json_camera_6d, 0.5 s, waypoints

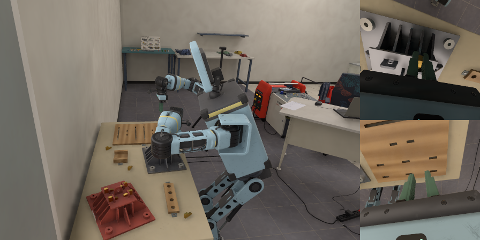R -138 -73 1822, -6 92 39, -25 -39 89, 22. L -33 154 1476, -5 92 39, 25 39 -88, 9. Base. Camera 1677, 5 -92 -40
{"right": {"position": [-0.138, -0.073, 1.822], "rotation": [-0.966, 0.048, -0.255, -0.253, -0.387, 0.887], "gripper": 0.022}, "left": {"position": [-0.033, 0.154, 1.476], "rotation": [0.966, -0.056, 0.254, 0.255, 0.394, -0.883], "gripper": 0.009}, "base": [0.000, 0.000, 0.000]}

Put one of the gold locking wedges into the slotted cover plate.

{"right": {"position": [-0.138, -0.073, 1.822], "rotation": [-0.966, 0.048, -0.254, -0.253, -0.387, 0.887], "gripper": 0.022}, "left": {"position": [-0.044, 0.155, 1.472], "rotation": [0.966, -0.055, 0.254, 0.254, 0.394, -0.883], "gripper": 0.000}, "base": [0.000, 0.000, 0.000]}
